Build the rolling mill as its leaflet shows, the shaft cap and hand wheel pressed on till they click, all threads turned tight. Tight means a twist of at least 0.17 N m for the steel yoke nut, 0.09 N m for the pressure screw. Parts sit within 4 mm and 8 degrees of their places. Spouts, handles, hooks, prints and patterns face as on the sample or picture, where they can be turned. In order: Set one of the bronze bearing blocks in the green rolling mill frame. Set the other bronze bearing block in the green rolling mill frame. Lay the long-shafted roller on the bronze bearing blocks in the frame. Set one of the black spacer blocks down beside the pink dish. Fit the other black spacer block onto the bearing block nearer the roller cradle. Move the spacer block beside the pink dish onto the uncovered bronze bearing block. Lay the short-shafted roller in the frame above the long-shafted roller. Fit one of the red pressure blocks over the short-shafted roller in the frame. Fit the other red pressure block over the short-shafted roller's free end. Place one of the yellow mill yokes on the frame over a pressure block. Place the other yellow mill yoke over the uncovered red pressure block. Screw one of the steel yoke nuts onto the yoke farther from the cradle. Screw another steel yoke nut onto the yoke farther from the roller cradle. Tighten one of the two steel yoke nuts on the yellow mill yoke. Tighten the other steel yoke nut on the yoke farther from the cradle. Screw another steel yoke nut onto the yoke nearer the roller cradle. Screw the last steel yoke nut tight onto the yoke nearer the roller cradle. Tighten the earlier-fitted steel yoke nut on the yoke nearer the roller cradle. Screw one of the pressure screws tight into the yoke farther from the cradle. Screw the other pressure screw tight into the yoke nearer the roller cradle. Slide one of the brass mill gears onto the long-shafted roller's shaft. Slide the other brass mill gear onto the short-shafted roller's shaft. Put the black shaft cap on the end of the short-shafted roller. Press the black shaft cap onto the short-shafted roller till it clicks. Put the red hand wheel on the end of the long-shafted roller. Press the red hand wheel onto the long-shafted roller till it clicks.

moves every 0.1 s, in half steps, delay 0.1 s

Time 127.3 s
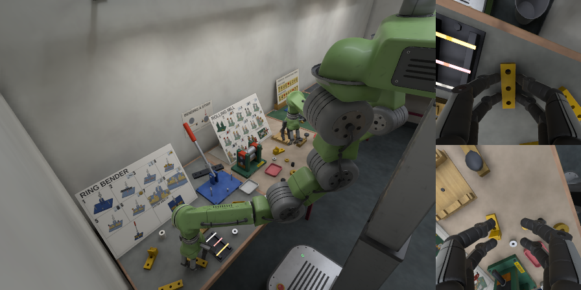C535 R589680509500600500527500404039t518473646i518527646m482528647r482473646e627634444 L465704356500600500456500410021t518518647i518481647m482483647r482519647e542634361

Lt500478490i500529486m500526487r500472486
L503490500t500478489i500529485m500527486r500472486
L504470501
L508446512t500478490i500530485m500528486r500472487
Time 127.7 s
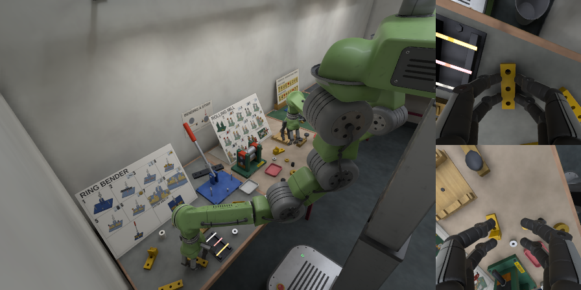C535 R589680509500600500527500404039t518473646i518527646m482528647r482473646e627634444 L466703356500600500456500410016t518515646i518483646m482484646r482517646e542634361

L518426533500502500500t500478489i500531484m500529485r500471485
L530420555500504500500
L539426572500506500500
L546438583500506500500
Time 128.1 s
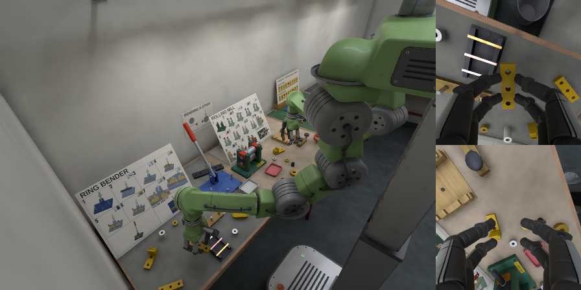C535 R589680509500600500527500404039t518473646i518527646m482528647r482473646e627634444 L470688364500600500454500411016t518515646i518483646m482484646r482516646e546631363

L547448590501506499500
L547456593501506499500
L549462594501506499500
L550466596501506499500
